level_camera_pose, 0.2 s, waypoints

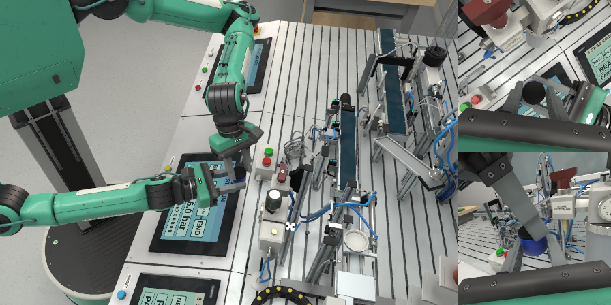R 24 822 567, 95 9 29, 29 1 -96, 38. L 26 784 564, 17 94 -31, -85 -1 -53, 39. Camera 1017, 0 78 62, 100 0 0
R506706392595509529529501404038 L506696391517594469415499447039

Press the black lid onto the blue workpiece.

R506704392595508529529501404029 L507699391518594470415500447029
